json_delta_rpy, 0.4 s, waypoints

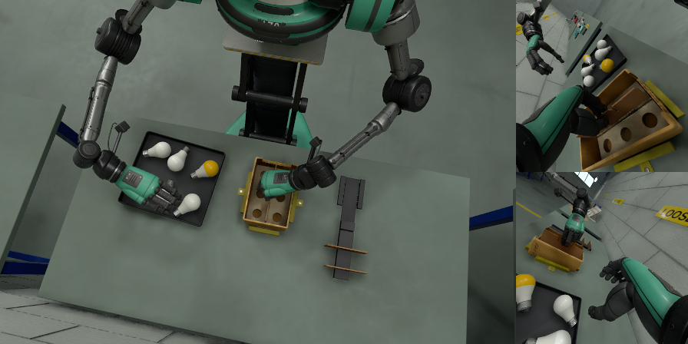R 492 -204 1030, 10 36 -93, 24 89 37, 64, tips 15 7 125, 21 86 126, 4 87 125, -12 87 122, -28 89 109. L 405 68 935, 21 -5 -98, -1 100 -5, 0, tips 15 -40 124, 24 -53 126, 6 -54 125, -11 -43 56, -22 -42 51. Base. Camera 651 85 1941, -28 -6 -96, -20 98 -1

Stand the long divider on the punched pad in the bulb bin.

{"right": {"position": {"x": -0.6, "y": -0.4, "z": 0.3}, "grip": 0.67, "thumb": {"thumb_x": 0.1, "thumb_y": -0.7, "thumb_z": -0.1}, "index": {"index_x": 0.0, "index_y": -0.3, "index_z": -0.1}, "middle": {"middle_x": 0.0, "middle_y": -0.2, "middle_z": 0.0}, "ring": {"ring_x": -0.1, "ring_y": 0.0, "ring_z": 0.0}, "little": {"little_x": 0.1, "little_y": 0.8, "little_z": -0.5}}, "left": {"position": {"x": 0.0, "y": 0.0, "z": -10.0}, "rotation": {"roll": 0.9, "pitch": -0.7, "yaw": 0.1}, "thumb": {"thumb_x": 1.3, "thumb_y": -11.1, "thumb_z": -3.9}, "index": {"index_x": -1.7, "index_y": 6.5, "index_z": -2.8}, "middle": {"middle_x": -0.6, "middle_y": 5.5, "middle_z": -2.8}, "ring": {"ring_x": -0.2, "ring_y": -0.3, "ring_z": -0.2}, "little": {"little_x": 0.4, "little_y": 0.1, "little_z": 0.0}}, "base": {"forward": 0.5, "left": -0.3, "turn_left": 0.0}}
